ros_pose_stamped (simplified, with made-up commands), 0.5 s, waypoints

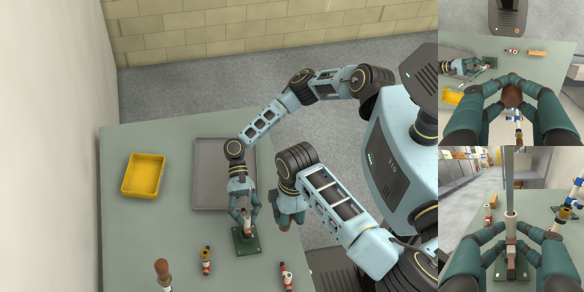R 430 -82 109, 1 94 -34, 100 -1 0, 14, tips 18 -15 131, 19 15 131, -19 15 131, -19 -15 131. L 379 72 395, 0 0 -100, -7 100 0, 0, tips 21 3 127, 19 -8 130, -19 -5 128, -19 6 129. Base. Camera 615 596 1403, -9 -60 -80, -99 17 -1
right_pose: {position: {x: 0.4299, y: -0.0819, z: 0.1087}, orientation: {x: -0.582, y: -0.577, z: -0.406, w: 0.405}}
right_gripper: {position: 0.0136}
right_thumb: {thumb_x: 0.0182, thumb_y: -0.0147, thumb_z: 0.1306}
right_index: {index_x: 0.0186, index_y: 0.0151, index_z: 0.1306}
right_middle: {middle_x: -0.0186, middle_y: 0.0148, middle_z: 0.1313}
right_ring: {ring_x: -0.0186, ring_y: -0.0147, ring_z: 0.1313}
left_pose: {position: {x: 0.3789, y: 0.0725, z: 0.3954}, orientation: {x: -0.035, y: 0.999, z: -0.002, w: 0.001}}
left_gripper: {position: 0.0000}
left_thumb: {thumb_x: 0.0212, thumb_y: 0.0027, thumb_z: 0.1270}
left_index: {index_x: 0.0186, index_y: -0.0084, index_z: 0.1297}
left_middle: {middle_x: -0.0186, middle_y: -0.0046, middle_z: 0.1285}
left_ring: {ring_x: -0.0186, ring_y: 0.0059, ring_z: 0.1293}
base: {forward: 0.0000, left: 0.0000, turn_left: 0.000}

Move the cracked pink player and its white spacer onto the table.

right_pose: {position: {x: 0.4300, y: -0.0820, z: 0.2151}, orientation: {x: -0.580, y: -0.579, z: -0.407, w: 0.404}}
right_gripper: {position: 0.0000}
right_thumb: {thumb_x: 0.0182, thumb_y: -0.0066, thumb_z: 0.1276}
right_index: {index_x: 0.0186, index_y: 0.0033, index_z: 0.1256}
right_middle: {middle_x: -0.0186, middle_y: 0.0006, middle_z: 0.1250}
right_ring: {ring_x: -0.0186, ring_y: -0.0005, ring_z: 0.1249}
left_pose: {position: {x: 0.3787, y: 0.0726, z: 0.3955}, orientation: {x: -0.035, y: 0.999, z: -0.002, w: 0.001}}
left_thumb: {thumb_x: 0.0181, thumb_y: -0.0189, thumb_z: 0.1124}
left_index: {index_x: 0.0186, index_y: 0.0305, index_z: 0.0969}
left_middle: {middle_x: -0.0186, middle_y: 0.0306, middle_z: 0.0977}
left_ring: {ring_x: -0.0186, ring_y: -0.0308, ring_z: 0.0976}
base: {forward: 0.0000, left: 0.0001, turn_left: 0.000}
